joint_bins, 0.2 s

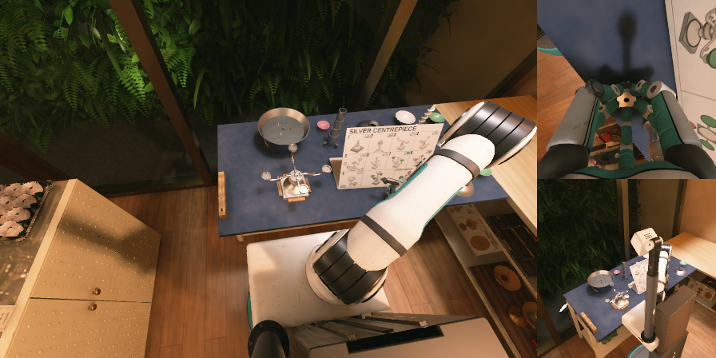R joints 58 54 96 0 30 22, 348 -466 25, 0 0 -100, 17 -99 0, 24, tips 0 -21 147, 20 -6 147, 12 16 147, -12 16 146, -19 -6 147. Torso joints 745. Base. Camera 10 173 896, 52 -7 -85, -14 -99 0

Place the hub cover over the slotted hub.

128 120 132 128 132 128 16 128 128 128 128 128 128 128 128 128 128 128 128 128 128 128 128 128 128 128
